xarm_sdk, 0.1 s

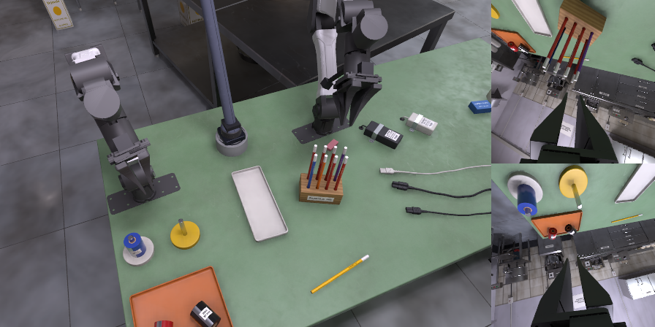R 210 -279 1030, 75 11 -65, -10 99 6, 15. L 239 207 1049, 72 -39 -58, 36 92 -17, 20. Camera 669 -258 1620, -57 26 -78, 42 91 -1
right.set_servo_cartesian([210.2, -279.5, 1030.3, 174.8, 49.4, -178.4])
right.set_gripper_position(167)
left.set_servo_cartesian([238.7, 206.8, 1048.7, -163.6, 52.9, 171.9])
left.set_gripper_position(225)

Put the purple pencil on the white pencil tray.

right.set_servo_cartesian([209.9, -279.4, 1030.3, 174.8, 49.5, -178.4])
left.set_servo_cartesian([234.9, 202.6, 1048.0, -173.0, 54.1, 158.2])
